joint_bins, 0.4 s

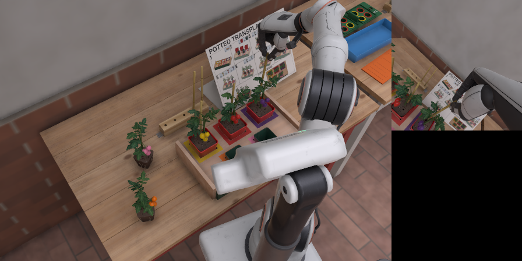R joints 36 16 94 27 61 -97, 629 -251 1158, 8 -1 -100, 93 37 7, 0, tips 21 55 176, 23 78 178, 9 64 90, -14 60 80, -31 59 73. Torso joints 595. Base. Camera -211 353 2119, 54 -22 -82, -37 -93 0

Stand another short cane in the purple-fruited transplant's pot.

128 128 129 129 127 127 0 128 128 128 128 128 128 128 128 128 128 128 128 128 128 128 128 128 128 128
